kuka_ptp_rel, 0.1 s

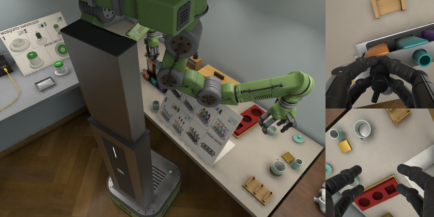R joints 69 -13 67 62 111 158 -88, 228 -579 236, 0 0 -100, -65 76 0, 56, tips 18 -36 146, 18 36 147, -18 36 147, -18 -36 146. L joints 2 -36 83 53 137 124 -167, 436 210 159, 0 0 -100, -53 -85 0, 3, tips 20 8 147, 18 -10 147, -18 -13 147, -18 13 147. Torso joints 832. Base. Camera -528 -538 1039, 54 38 -75, 57 -82 -1

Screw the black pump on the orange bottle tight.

R: GRIP(56.9)
L: PTP_REL {A1 -0.02, A2 0.07, A3 -0.05, A4 -0.04, A5 0.01, A6 -0.03, A7 0.04}
L: GRIP(6.5)
L: SET_thumb({thumb_x 0.1, thumb_y 1.4, thumb_z -0.5})
L: SET_index({index_x 0.0, index_y -1.1, index_z -0.4})
L: SET_middle({middle_x 0.0, middle_y -1.0, middle_z -0.4})
L: SET_ring({ring_x 0.0, ring_y 1.5, ring_z -0.4})
